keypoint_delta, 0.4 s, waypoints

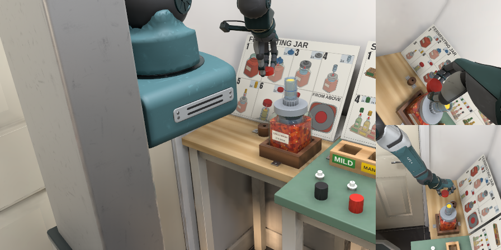R 184 374 1119, 1 100 2, 48 -2 88, 35, tips 15 21 124, 24 72 125, 6 72 125. Base. Camera 635, -4 43 90, 99 10 0

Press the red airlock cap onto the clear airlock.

R557489464504499514498500483t503532489i498484496m500484495
